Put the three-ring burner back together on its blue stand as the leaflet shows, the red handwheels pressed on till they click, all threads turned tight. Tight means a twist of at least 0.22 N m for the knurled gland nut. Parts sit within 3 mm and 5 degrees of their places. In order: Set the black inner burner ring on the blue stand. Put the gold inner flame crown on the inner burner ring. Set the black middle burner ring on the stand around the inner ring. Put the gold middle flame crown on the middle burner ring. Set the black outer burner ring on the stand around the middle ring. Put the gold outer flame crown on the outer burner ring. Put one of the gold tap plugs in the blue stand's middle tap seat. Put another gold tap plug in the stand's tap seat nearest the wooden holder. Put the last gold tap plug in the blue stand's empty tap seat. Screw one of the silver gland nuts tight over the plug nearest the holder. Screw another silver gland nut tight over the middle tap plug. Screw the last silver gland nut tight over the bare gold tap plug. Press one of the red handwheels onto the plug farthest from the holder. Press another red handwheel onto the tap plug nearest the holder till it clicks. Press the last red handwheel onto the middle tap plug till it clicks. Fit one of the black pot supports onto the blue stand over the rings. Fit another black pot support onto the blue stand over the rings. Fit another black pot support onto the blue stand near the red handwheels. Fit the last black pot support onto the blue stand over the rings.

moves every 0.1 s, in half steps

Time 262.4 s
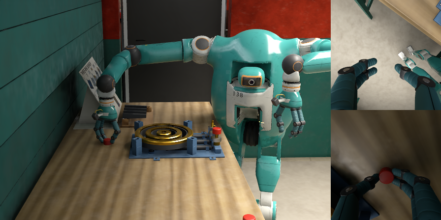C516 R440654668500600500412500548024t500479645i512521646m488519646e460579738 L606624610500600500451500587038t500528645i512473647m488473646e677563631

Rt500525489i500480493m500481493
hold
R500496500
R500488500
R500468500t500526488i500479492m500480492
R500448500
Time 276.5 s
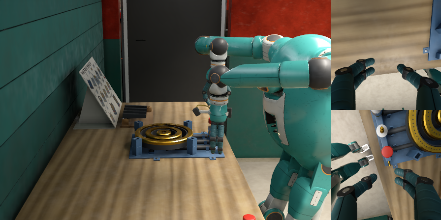C516 R553621695498600501401498515038t500472646i512527647m488527647e545572768 L543630584500600501513499599049t500534645i512467647m488467646e609563552

R525500593499500498500 L518516395498464501500
R525500593 L518518395498464501500
R521500582 L521518396499464498500
R518500567 L521518396499464498500e529496491
R512502543 L518518395498464501500
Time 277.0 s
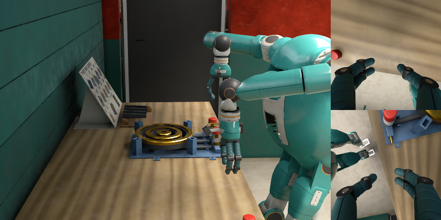C516 R559621716499600500401499515039t500471645i512527647m488527647e558568792 L547634558501600501483499599049t500534645i512467647m488467646e620563548

R505500522499498498500 L518518395498464501500
R502500508 L521522396499464498500
L521520396500464500500
L519518396498464501500
R500500500 L518518402498466501500
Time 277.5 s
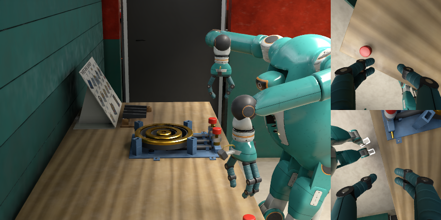C516 R560621720500600500401500514039t500471645i512527647m488527647e561567795 L553639527500600501448499585049t500534645i512467647m488467646e622566547

L516520421497472499500
L513520441497478499500
L506514465498488501500
L500508484500494500500
L500504496
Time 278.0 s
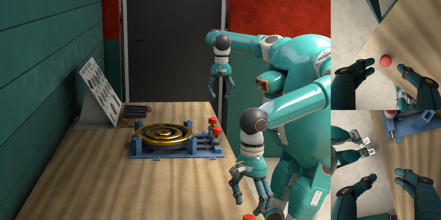C516 R560621720500600500401500514039t500471645i512527647m488527647e561567795 L555643513500600500434500575049t500534645i512467647m488467646e619570548

R500502500500502500500 L500502500
hold
R500500500500500500500
hold
hold
L500504500
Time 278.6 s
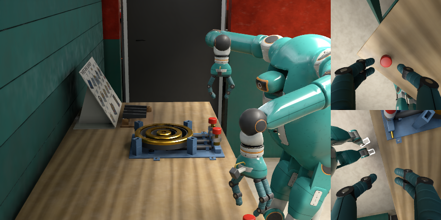C516 R560621720500600500401500515039t500471645i512527647m488527647e561567795 L555644513500600500434500575049t500534645i512467647m488467646e619570548

L501508502t500497500i500504500m500504500
L501520506t500496500i500505500
L502530508498502501500t500496500i500505500m500505500
L501536506t500496500i500505500m500505500
L501534502t500496500i500505500m500504500
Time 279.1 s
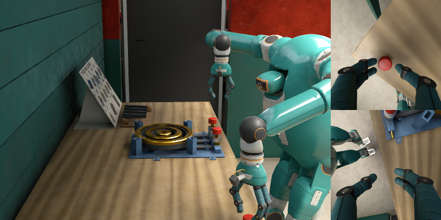C516 R560621720500600500401500515039t500471645i512527647m488527647e561567795 L555650515500600499435500576039t500529645i512473647m488473646e619572548

L500524500t500496500i500505500m500504500
L502512499t500496500i500505500m500504500
L500504500t500496500i500505500m500504500
L500502500t500496500i500505500m500504500
Lt500496500i500505500m500504500
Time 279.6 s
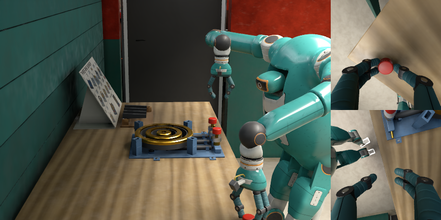C516 R560621720500600500401500515039t500471645i512527647m488527647e561567795 L555653515500600499435500576029t500524645i512479647m488478646e619574548

Lt500501500i500499500m500504500
Lt500494498i500505498m500504499
Lt500480492i500516494m500514495
Lt500468485i500525490m500522491
Lt500475489i500520492m500518493
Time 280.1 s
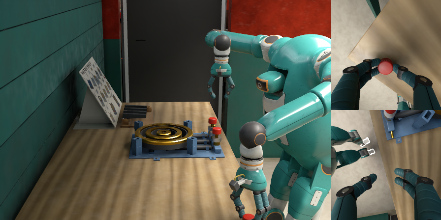C516 R560621720500600500401500515039t500471645i512527647m488527647e561567795 L555653515500600499435500576024t500522644i512481646m488480646e619574548

Lm500519493
L500496500
L500490504
L498478517500506500500
L497468533500512500500
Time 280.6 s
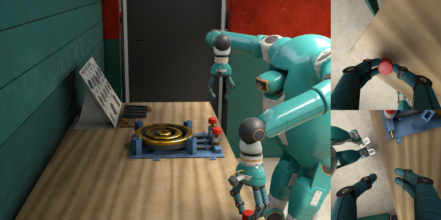C516 R560621720500600500401500515039t500471645i512527647m488527647e561567795 L555650517500600499437500577024t500522644i512481646m488480646e620573547

L496458556500520500500
L494456578503528501500e525460496
L492456591503532501500
L493458597500534500500t500475489i500521492m500520492
L493458601500536500500t500477490i500520492m500519492
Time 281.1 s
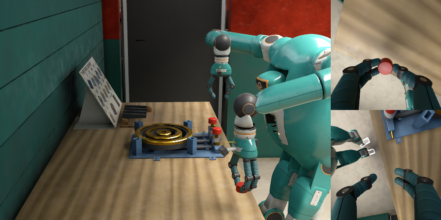C516 R560621720500600500401500515039t500471645i512527647m488527647e561567795 L554639539499600499460501592024t500522644i512481646m488480646e626563546

L495458600502536499500
L493458601502534499500m500519493
L493458601502534499500
L495462600502536499500
L493464601502536499500
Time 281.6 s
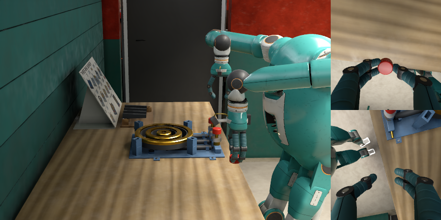C516 R560621720500600500401500515039t500471645i512527647m488527647e561567795 L553628566500600500492500600024t500522644i512481646m488480646e625560547

L493472604500536500500e469490510
L493480606501536502500
L494490608503536501500
L494498608502534499500
L494500608500534500500
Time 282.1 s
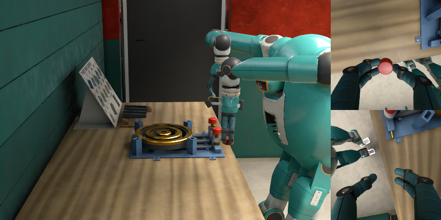C516 R560621720500600500401500515039t500471645i512527647m488527647e561567795 L552624595499600500525501597024t500522644i512481646m488480646e614560551

L494498610500536500500
L494500610502536499500e431504537
L495500609502534499500
L495500609502534499500
L495502609500536500500
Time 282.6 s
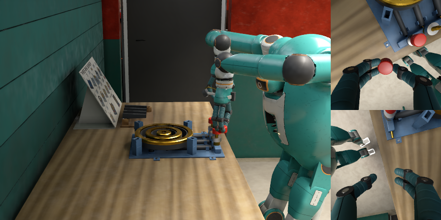C516 R560621720500600500401500515039t500471645i512527647m488527647e561567795 L551624621500600500552500585024t500522644i512481646m488480646e595562562

L494500608501536502500
L494498608501536502500
L495498609500534500500
L496500607500534500500
L496506598503532501500e450502575
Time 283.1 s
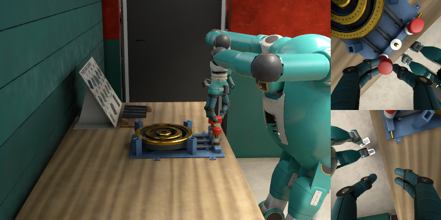C516 R560621720500600500401500515039t500471645i512527647m488527647e561567795 L549624650499600500577501564024t500522644i512481646m488480646e577564581

L496512582503528501500
L498516556500518500500
L499518532500510500500
L499516514
L500510504
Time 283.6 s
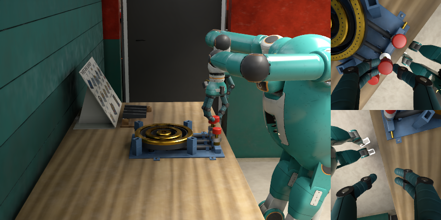C516 R560621720500600500401500515039t500471645i512527647m488527647e561567795 L548628663499600500586501551024t500522644i512481646m488480646e570566592

L500504500
hold
hold
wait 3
L500502500498500501500
L499506498
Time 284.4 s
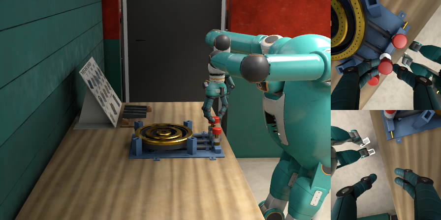C516 R560621720500600500401500515039t500471645i512527647m488527647e561567795 L548629663499600500586501551024t500522644i512481646m488480646e570567592

L499508498497502504500
L499508498
L500510500496500502500
L500512500
L500510500
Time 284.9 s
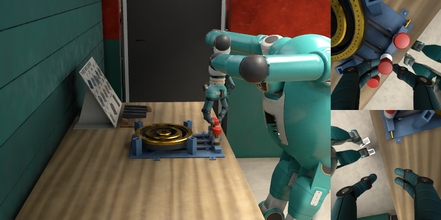C516 R560621720500600500401500515039t500471645i512527647m488527647e561567795 L548632663497600498586504551024t500522644i512481646m488480646e570567593

L500510500
L500512500
L500512500
L500512500
L500510500
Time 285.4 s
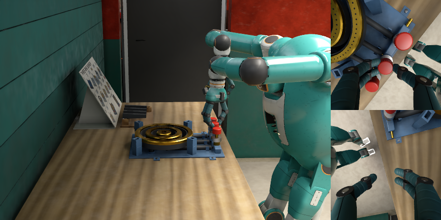C516 R560621720500600500401500515039t500471645i512527647m488527647e561567795 L548635663497600498586504551024t500522644i512481646m488480646e570569593

L500510500
L500512500t500475490i500521492m500521492
L500500500t500470486i500525490m500525489
hold
hold
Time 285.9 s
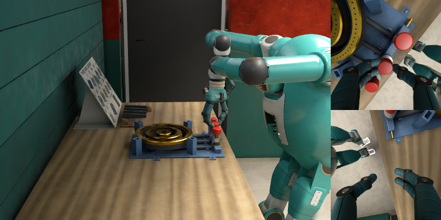C516 R560622720500600500401500515039t500471645i512527647m488527647e561567795 L548635663497600498586504551024t500521644i512481646m488480646e570569593

hold
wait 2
L500506500t500468483i500528487m500527487
L500510500
L500514500i500527488
L499520498500500500500m500527488
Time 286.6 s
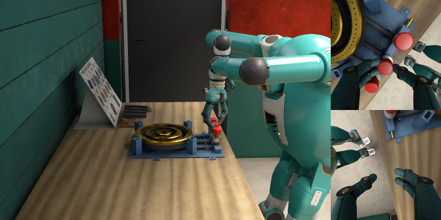C516 R560621720500600500401500515039t500471645i512527647m488527647e561567795 L548635663497600498586504551023t500521644i512481646m488480645e570569593

L499522498
L501524497t500467483m500526489
L502526499
hold
L499526498
L499524498
L499520498
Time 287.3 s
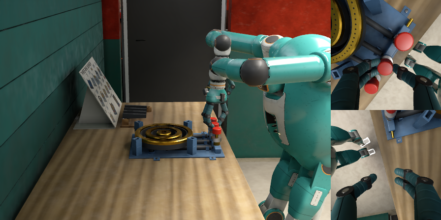C516 R561622720500600500401500515039t500471645i512527647m488527647e561567795 L548636663496600498586504551023t500521644i512481646m488480645e570570593

L499516498
L499512498
L499510498
L499508498
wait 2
L499504498
L499500498
